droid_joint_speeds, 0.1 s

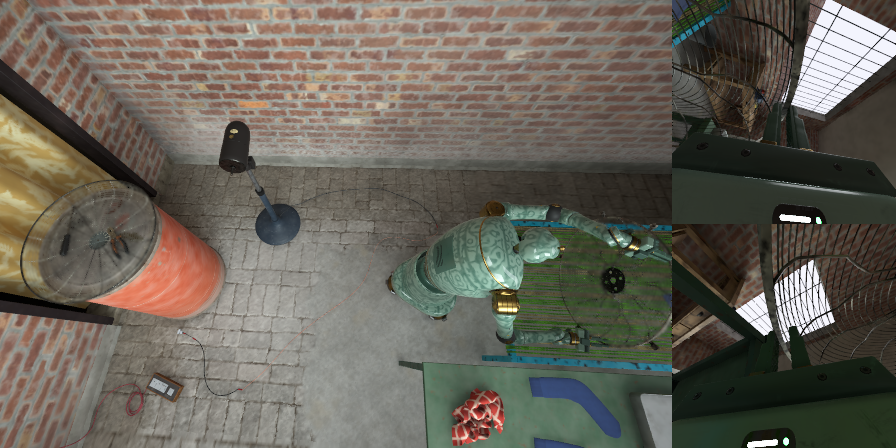R joints 46 23 -13 77 51 25 -20, 792 -362 656, 95 -10 30, -1 95 32, 16. L joints 118 6 -48 80 41 -67 -27, 801 -36 1088, 90 -43 1, 3 9 100, 9. Torso joints 21. Base. Camera -528 -523 2359, -7 40 -91, 100 8 -4

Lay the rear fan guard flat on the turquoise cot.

[0.31, 0.16, -0.28, -0.32, -0.26, 0.28, 0.19, 1.00, -0.27, 0.17, 0.05, 0.31, -0.44, 0.26, 0.15, 1.00, 0.000, 0.000, 0.000, 0.00]
